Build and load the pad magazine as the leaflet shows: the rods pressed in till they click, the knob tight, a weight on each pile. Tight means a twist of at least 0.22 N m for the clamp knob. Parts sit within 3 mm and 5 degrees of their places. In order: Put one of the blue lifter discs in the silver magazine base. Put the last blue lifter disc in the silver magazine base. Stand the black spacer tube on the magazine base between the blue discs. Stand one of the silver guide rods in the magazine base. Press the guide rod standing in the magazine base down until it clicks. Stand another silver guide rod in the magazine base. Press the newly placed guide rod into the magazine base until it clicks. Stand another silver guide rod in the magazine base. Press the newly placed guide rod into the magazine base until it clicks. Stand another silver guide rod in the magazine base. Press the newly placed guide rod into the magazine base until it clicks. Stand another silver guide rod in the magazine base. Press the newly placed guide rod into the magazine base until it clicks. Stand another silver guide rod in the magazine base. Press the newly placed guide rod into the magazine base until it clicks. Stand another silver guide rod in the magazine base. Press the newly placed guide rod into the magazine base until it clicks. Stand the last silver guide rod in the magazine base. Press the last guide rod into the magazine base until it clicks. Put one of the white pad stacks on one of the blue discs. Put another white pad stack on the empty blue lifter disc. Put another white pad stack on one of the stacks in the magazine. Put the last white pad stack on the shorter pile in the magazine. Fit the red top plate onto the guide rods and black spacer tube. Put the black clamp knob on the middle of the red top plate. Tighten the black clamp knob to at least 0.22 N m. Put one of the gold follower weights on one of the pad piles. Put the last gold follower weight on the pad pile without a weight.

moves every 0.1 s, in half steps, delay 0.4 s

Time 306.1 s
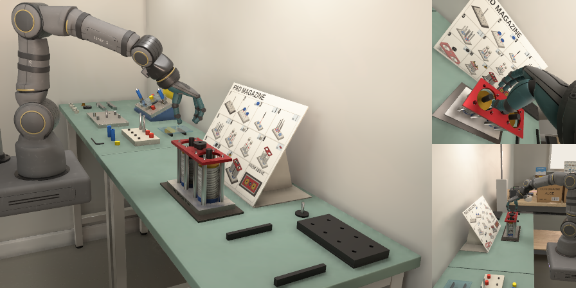C517 R484565540502600501594497534035t512516604i520563606m505563606e385505543

R496494500
hold
hold
hold
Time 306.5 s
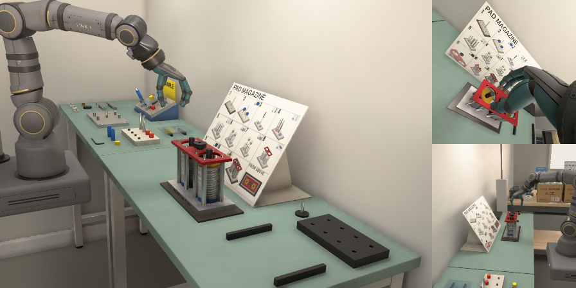C517 R475556541501600500594499534040t512513604i520566605m505566606e374505542

hold
hold
hold
hold
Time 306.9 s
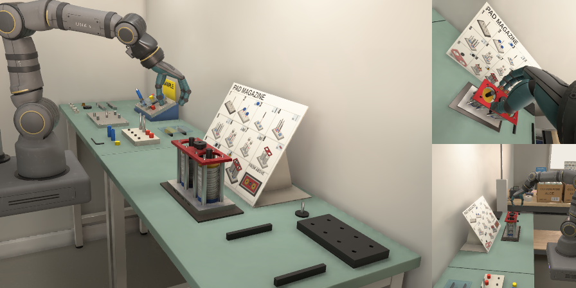C517 R474555541500600500594500534040t512513604i520566605m505566606e373505542

hold
hold
hold
hold
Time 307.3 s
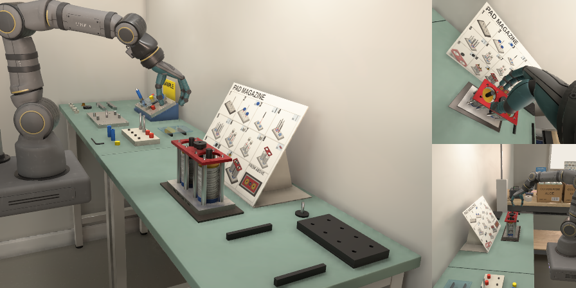C517 R474555541500600500594500534040t512513604i520566605m505566606e373505542

done
